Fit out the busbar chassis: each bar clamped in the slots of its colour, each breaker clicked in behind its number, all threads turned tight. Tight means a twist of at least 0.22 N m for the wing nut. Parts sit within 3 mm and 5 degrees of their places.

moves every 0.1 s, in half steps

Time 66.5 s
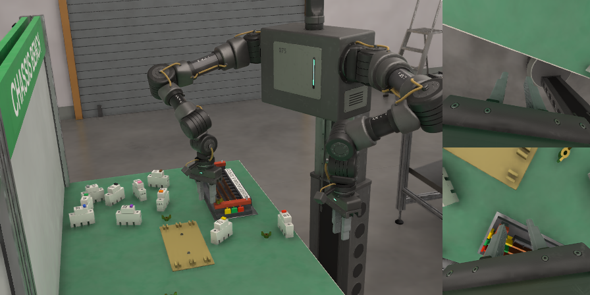C521 R484707672500600500417500555038e448607710 L580690573500600500465500594031e624589546

R532500550500486500500
R545502531500486500500
R544500500500486500500
R538500476500486500500e521500450
R521500457502486499500e520494449
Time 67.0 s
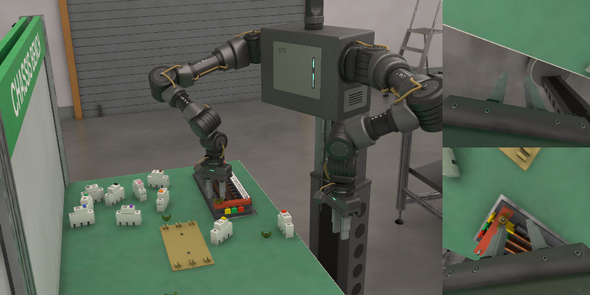C521 R492708674500600500411500545038e449609708 L580690574500600500465500594031e624589546

R496500438500486500500
R473500441500486500500
R459498461498486501500
R455500492500486500500
R456500513500488500500
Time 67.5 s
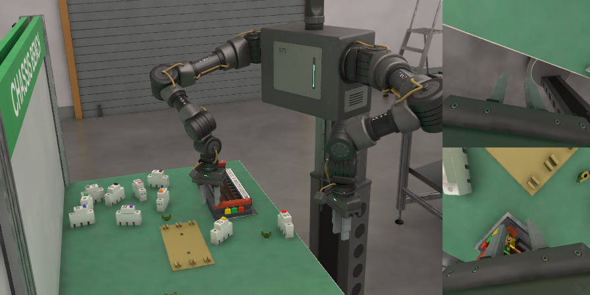C521 R486707666500600500406500534038e451607703 L580690573500600500465500594031e624589546

R472500535500488500500
R494500557500486500500
R518500557500486500500
R533500541500486500500
R544500510500486500500
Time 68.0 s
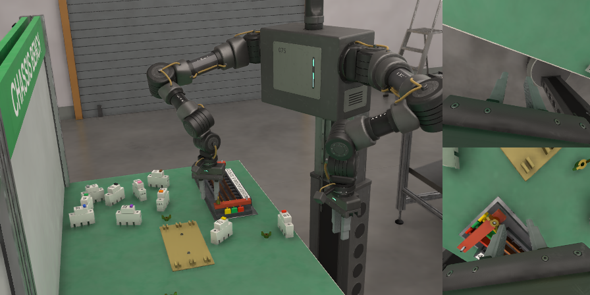C521 R487707676500600499403500523038e448607711 L580690574500600500465500594031e624589546

R544500487500486500500
R534500463502486499500
R513500440500486500500
R490500436500486500500
R470500451499486498500
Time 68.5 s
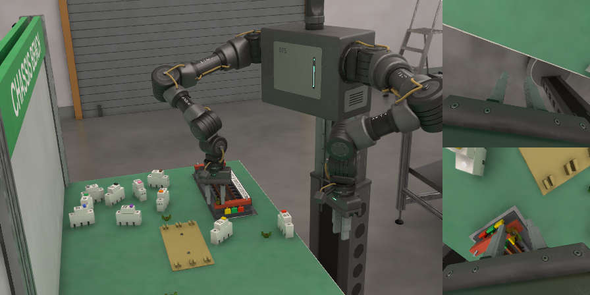C521 R491708665500600500401500511038e452607701 L580690573500600500465500594031e624589546

R459500478499486498500e494480502
R454500501498488501500e486482520
R462500526499488503500
R478500554500486500500
R502500561500486500500
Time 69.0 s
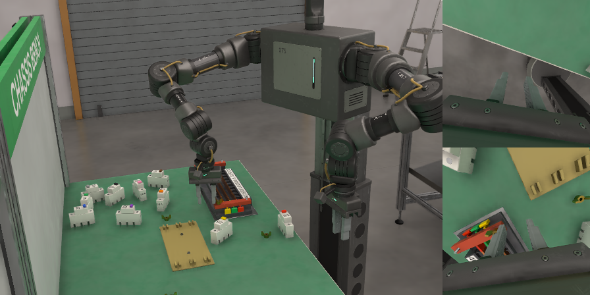C521 R483708669500600500400500500038e449604706 L580690573500600500465500594031e624589546

R521500550500486500500
R539500522500486500500
R544500500502486499500
R541500473502486499500
R530500445500486500500
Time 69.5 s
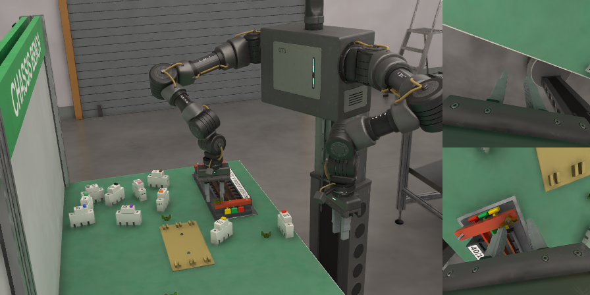C521 R491708671500600500401500488038e450606705 L580690573500600500465500594031e624589546

R518500449500488500500
R512502485
R508504516
R503502520
hold
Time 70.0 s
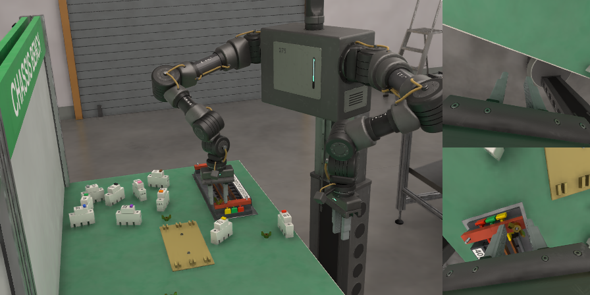C521 R494708669500600500401500484038e452607700 L580690573500600500465500594031e624589546

hold
R499500498500500500469
hold
R500500500
hold
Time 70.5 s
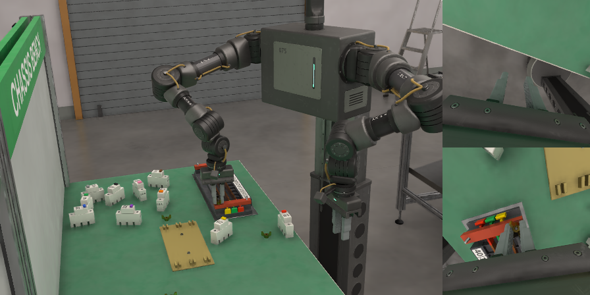C521 R493708668500600500401500484014e452607701 L580690573500600500465500594031e624589546

hold
hold
hold
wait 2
R500500500500546500500
R500500500500592500500e499512509
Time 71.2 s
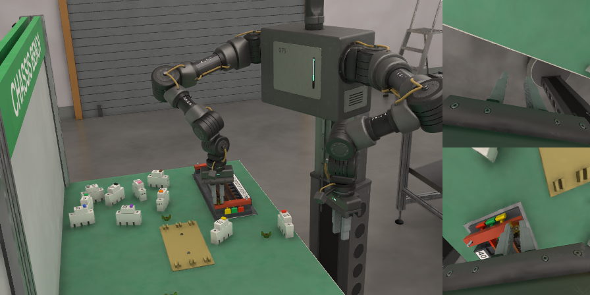C521 R493708668500600500400500503013e452607701 L580690573500600500465500594031e624589546

R500500500500620500500
R501500502500620500500
R501500502500620500500
R503500501500622500500e499516511
R503500501500622500500
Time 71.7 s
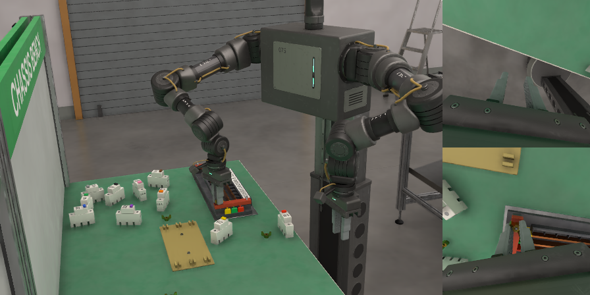C521 R493708669500600500441500581013e452612704 L580690573500600500465500594031e624589546

R502500499500622500500
R502500499500622500500
R502500499500622500500e500504500
R502500499500622500500e501492491
R502500499500622500500
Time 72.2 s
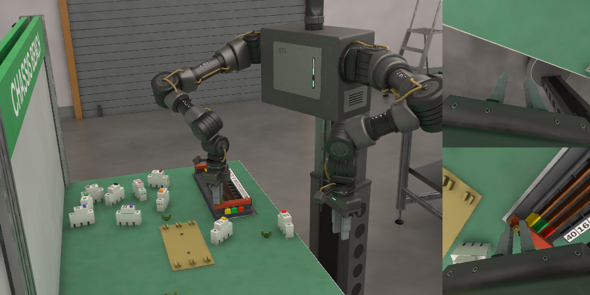C521 R493708669500600500548500587013e452614705 L580690574500600500465500594031e624589546

R502500499500622500500e501504502
R502500499500624500500e501496496
R501500497500624500500
R501500497500616500500
R501500497500578500500e501508504
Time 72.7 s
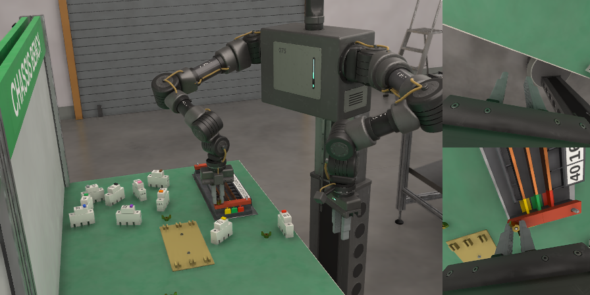C521 R493708669500600500600500508013e452615706 L580690573500600500465500594031e624589546

R501500497500534500500
hold
hold
R500500500500500500500
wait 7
R500500500500500500510
